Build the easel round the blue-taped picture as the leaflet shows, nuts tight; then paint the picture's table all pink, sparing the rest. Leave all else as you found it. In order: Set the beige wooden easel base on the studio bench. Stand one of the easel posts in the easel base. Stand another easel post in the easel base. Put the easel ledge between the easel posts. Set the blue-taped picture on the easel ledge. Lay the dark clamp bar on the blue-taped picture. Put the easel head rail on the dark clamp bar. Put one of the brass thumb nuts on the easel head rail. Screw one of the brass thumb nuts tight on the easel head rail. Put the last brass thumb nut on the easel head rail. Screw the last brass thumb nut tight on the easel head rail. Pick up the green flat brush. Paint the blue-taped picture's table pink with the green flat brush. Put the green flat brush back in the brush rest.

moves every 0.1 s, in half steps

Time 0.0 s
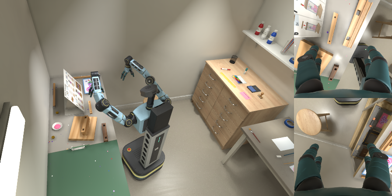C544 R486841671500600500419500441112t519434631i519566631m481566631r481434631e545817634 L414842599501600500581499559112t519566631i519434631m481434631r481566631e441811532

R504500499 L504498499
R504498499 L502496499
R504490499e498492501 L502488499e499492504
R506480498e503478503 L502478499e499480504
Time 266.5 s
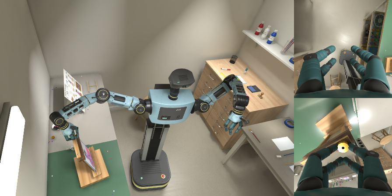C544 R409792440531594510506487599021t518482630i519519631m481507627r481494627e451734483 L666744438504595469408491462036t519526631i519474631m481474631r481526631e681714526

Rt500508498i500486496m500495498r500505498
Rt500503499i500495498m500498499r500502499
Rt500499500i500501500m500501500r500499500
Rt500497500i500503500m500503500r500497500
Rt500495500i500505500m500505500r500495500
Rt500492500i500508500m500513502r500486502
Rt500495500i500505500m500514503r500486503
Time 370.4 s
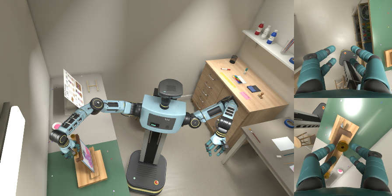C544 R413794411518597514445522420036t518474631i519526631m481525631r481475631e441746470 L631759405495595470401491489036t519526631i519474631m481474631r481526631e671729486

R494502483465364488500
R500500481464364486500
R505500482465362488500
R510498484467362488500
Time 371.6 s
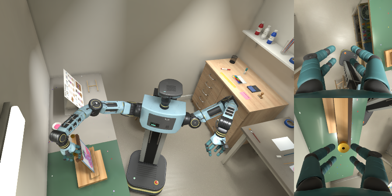C544 R419793404528596502587474542036t518474631i519526631m481525631r481475631e439750471 L631759405495595470401491489036t519526631i519474631m481474631r481526631e671729486

R511496507485442494500
hold
hold
R501498502
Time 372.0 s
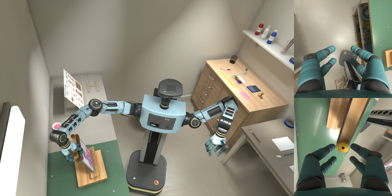C544 R420793405530595503573475564036t518474631i519526631m481525631r481475631e439750470 L631759405495595470401491489036t519526631i519474631m481474631r481526631e671729486

hold
hold
R503496503t500502500i500497500m500498500r500502500
R505496503t500511500i500489500m500489500r500511500
Rt500503500i500494499m500495499r500506499
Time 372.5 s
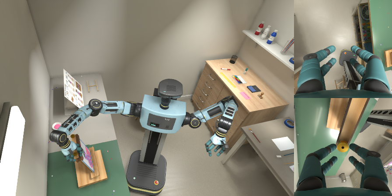C544 R420793405530595503573475564025t518480631i519521631m481521631r481479631e439750470 L631759405495595470401491489036t519526631i519474631m481474631r481526631e671729486

Rt500503500i500496500m500497500r500504500
Rt500499500m500496500r500505500
R501498502500504500500r500504500
R498498501505518503500
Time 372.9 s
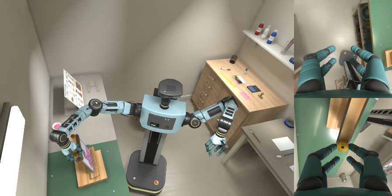C544 R420793405530595503574475562024t518479631i519520631m481516631r481484631e439750470 L631759405495595470401491489036t519526631i519474631m481474631r481526631e671729486

R496500499510540505500t500503499i500494498m500497499r500504499
R492502496517568507500t500508497i500487495m500491496r500510496
R491502497521590508500t500512496i500481492m500485493r500516493
R487502498526602510500t500512496i500481493m500486494
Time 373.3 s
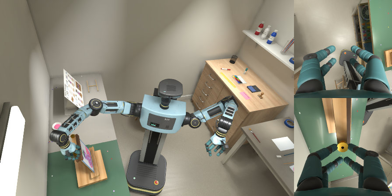C544 R418793404527596501594474523020t518481630i519518631m481507627r481494627e440749470 L631759405495595470401491489036t519526631i519474631m481474631r481526631e671729485

R485502501526606510500
R484502503526608510500m500494497r500506497
R485502507526608510500
R487502511529608512500
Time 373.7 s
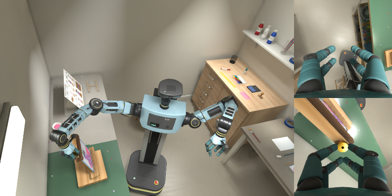C544 R415794404521598502588482456020t518481630i519518631m481507627r481495627e440748470 L632759405495595470401491489036t519526631i519474631m481474631r481526631e671729486

R489500512529608512500
R490500514527610512500
R492500515526610510500
R494498519526608510500
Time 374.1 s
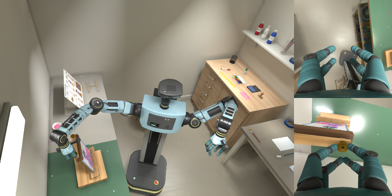C544 R413794407517598506540498409020t518481630i519518631m481507627r481495627e441746470 L631759405495595470401491489036t519526631i519474631m481474631r481526631e671729486

R497498518526604510500
R501498515521584508500
R502498512515560506500
R501498510512542505500
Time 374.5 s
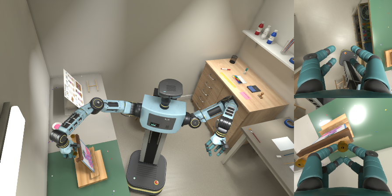C544 R413794409517598510493511401020t518481630i519518631m481507627r481495627e442745470 L631759405495595470401491489036t519526631i519474631m481474631r481526631e671729485

R502498508509536503500
R502498508509536503500
R503498510509540503500
R506496511515560506500
